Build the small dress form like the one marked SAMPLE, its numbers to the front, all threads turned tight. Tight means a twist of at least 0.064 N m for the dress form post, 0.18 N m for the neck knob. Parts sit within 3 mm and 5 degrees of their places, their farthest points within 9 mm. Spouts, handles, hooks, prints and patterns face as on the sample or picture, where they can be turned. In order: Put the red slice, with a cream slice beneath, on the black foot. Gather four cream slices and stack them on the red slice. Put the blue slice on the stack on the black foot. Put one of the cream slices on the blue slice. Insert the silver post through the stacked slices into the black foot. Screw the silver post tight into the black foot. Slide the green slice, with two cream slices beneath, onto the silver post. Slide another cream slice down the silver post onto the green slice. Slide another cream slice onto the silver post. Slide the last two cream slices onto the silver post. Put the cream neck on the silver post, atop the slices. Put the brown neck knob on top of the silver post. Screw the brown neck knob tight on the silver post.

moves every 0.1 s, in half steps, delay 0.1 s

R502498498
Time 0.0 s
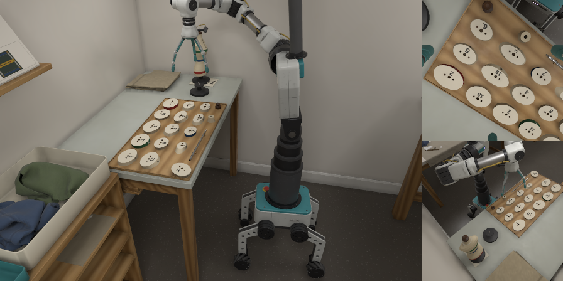C533 R472642641500600500486500401175t500404700i583548700m417548700e531584706

R502494498
R504488498e500502504
R504476496e498498504
R504464496e500488502
R504454496500500502500e502478500
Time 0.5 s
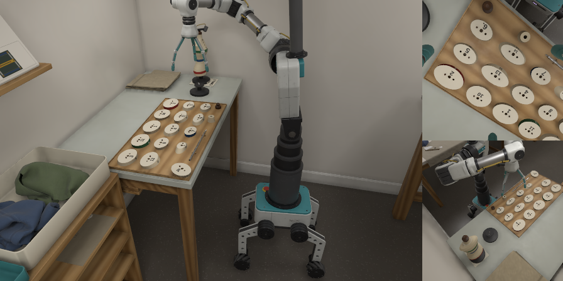C533 R472639641500600500486500401175t500404700i583548700m417548700e531583706

R504446496e504470498
R502436498e502466496
R502436498e502462496
R502438498e502458496
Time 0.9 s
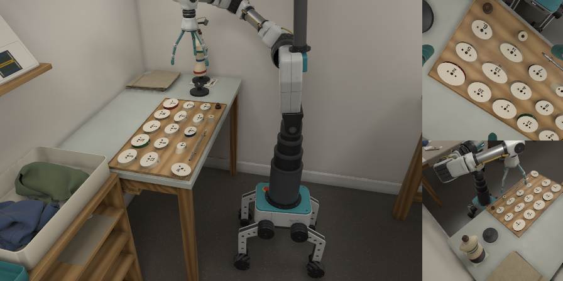C533 R473630641499600500486500401175t500404700i583548700m417548700e531577705

R502440498e504454496
R502442498e504454496
R502446498e504456498
R502446498e504456498
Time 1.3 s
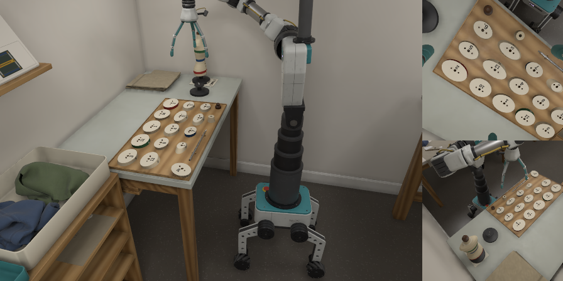C533 R473621641500600500486500401175t500404700i583548700m417548700e532569704

R502446498e504456498
R502446496e502458498
R502448496e502458498
R502448496e500460500
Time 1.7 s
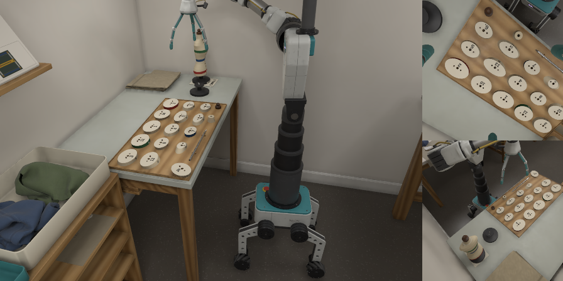C533 R473612641499600500486500401175t500404700i583548700m417548700e532562703

R500446498e500456500
R500442498e500452500
R502440498e500450500
R502440498e500450500
